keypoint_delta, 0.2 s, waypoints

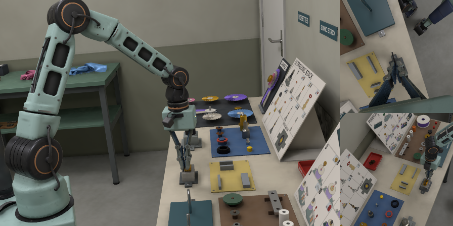R -10 575 1230, 2 100 -1, -99 2 17, 2. Base. Camera 646, -3 31 95, 100 10 0

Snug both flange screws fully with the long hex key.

R486500505490500497503500506 B500500500
